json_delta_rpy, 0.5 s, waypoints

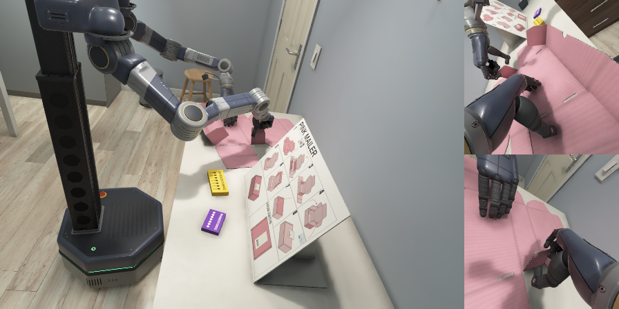R 630 -125 50, 7 3 -100, 62 78 7, 29, tips 16 17 107, 16 77 107, 6 43 74, -10 40 66, -22 39 60. L 528 65 15, 2 -2 -100, -2 100 -2, 96, tips 16 9 122, 21 -106 124, 4 -106 125, -13 -107 122, -28 -104 102. Base. Camera 178 -1123 660, 28 78 -56, 96 -24 15

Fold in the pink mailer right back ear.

{"right": {"position": {"x": -84.5, "y": -46.3, "z": -0.5}, "rotation": {"roll": 0.7, "pitch": 2.4, "yaw": -14.9}, "thumb": {"thumb_x": 0.1, "thumb_y": 0.0, "thumb_z": 0.0}, "index": {"index_x": -0.5, "index_y": 0.0, "index_z": 0.0}, "middle": {"middle_x": 0.0, "middle_y": 0.3, "middle_z": -0.2}, "ring": {"ring_x": 0.0, "ring_y": 0.0, "ring_z": 0.3}, "little": {"little_x": 0.3, "little_y": 0.0, "little_z": 0.1}}, "left": {"position": {"x": -3.9, "y": 3.1, "z": -15.7}, "rotation": {"roll": 2.7, "pitch": 1.1, "yaw": -1.2}, "grip": 0.89, "thumb": {"thumb_x": -3.3, "thumb_y": -1.7, "thumb_z": 0.0}, "index": {"index_x": 0.0, "index_y": 0.1, "index_z": 0.0}, "middle": {"middle_x": 3.1, "middle_y": 11.1, "middle_z": 3.0}}, "base": {"forward": 0.0, "left": 0.1, "turn_left": 0.0}}
